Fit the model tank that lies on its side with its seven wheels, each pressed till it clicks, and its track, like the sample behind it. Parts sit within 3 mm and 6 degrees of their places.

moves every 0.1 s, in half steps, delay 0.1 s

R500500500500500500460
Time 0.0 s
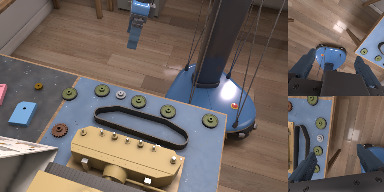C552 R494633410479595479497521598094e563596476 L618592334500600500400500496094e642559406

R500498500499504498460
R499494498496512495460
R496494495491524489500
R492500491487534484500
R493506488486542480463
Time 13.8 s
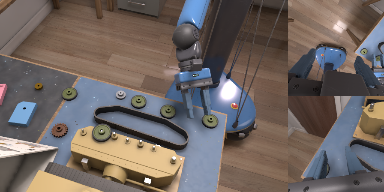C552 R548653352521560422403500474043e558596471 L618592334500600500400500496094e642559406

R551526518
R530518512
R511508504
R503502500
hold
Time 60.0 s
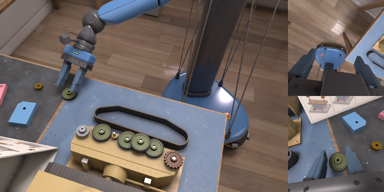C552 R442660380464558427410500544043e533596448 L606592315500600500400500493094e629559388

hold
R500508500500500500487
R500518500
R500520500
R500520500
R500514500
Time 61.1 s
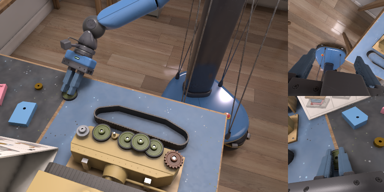C552 R442665380464559428410500544016e531595447 L606592316500600500400500493094e629559388

R505472496
R518450484
R537436469
R553438454498496501500
R566448441498492501500
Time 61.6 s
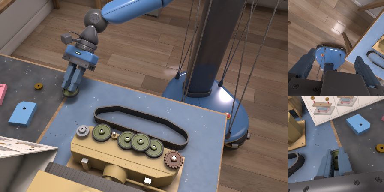C552 R446655376464559428410500544016e537596449 L606592315500600500400500493094e629559388

R571458435500490500500
R571460435499488498500
R569458436499488498500
R568454435498488501500
R565458430498488501500
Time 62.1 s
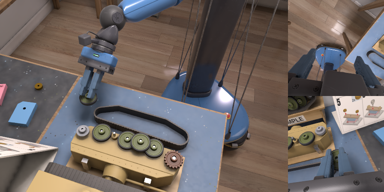C552 R465643359471559425407500536016e544596452 L606592315500600500400500493094e629559388

R561464425499488498500
R556478419499486498500
R548492418500488500500
R538500428500490500500
R528504445500492500500
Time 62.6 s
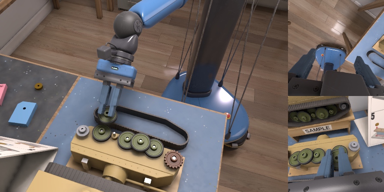C552 R482635337479559422403500526016e541596448 L606592316500600500400500493094e629559388

R517504469
R505502491
R501500502
hold
hold
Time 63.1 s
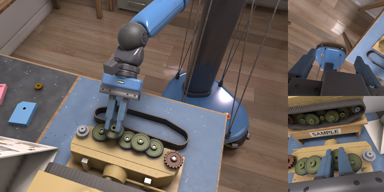C552 R486636329482559421402500522016e538596443 L606592315500600500400500493094e629559388

hold
R500508500
R498514501
R498514501
R500512500
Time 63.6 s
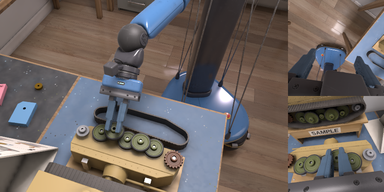C552 R486638329482559421402500522016e538596443 L606592315500600500400500493094e629559388

R500514500
R500514500
R500518500
R500522500
R501528502
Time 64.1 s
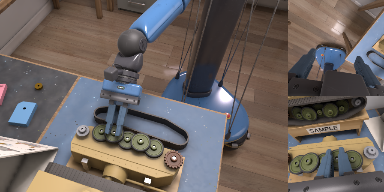C552 R485642329482559421402500522016e538596443 L606592315500600500400500493094e629559388

R501540502
R501550502
R501556502
hold
hold
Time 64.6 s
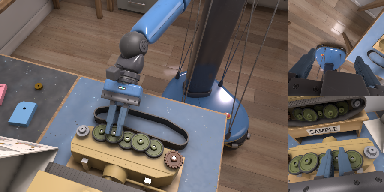C552 R486642329481555419403499523016e538596442 L607591317500600499400500493094e629559388

R500540500
R500524500
R500512500
R500502500
R500500500
